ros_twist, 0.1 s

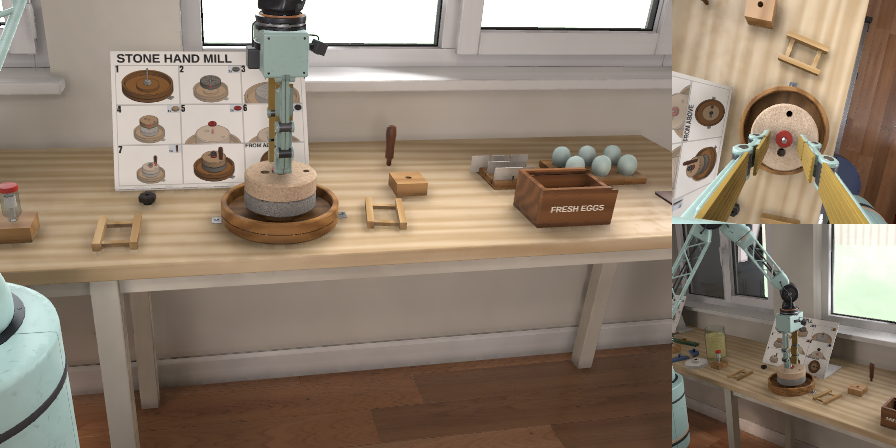R 464 -477 135, 0 0 -100, -100 -7 0, 54. Base. Camera -761 -343 586, 88 -18 -43, -18 -98 4

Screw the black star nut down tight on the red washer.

twist: {linear: {x: 0.036, y: 0.094, z: 0.084}, angular: {x: 0.00, y: 0.00, z: 0.00}}
gripper: {position: 0.054}
cmd_vel: {linear: {x: 0.000, y: 0.000}, angular: {z: 0.00}}
